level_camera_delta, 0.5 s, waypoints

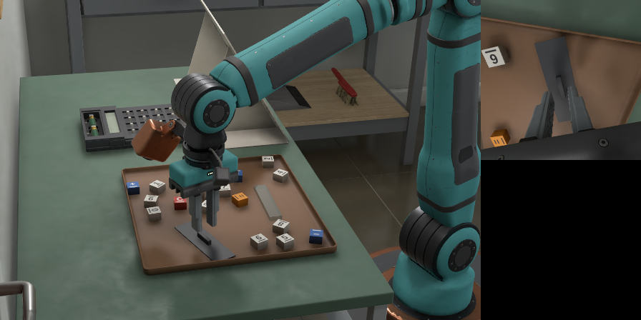R -49 743 1188, 0 100 1, -82 1 -57, 20. Base. Camera 791, 1 46 89, 100 -2 0

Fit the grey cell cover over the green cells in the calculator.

R501528497499500501501 B500500500
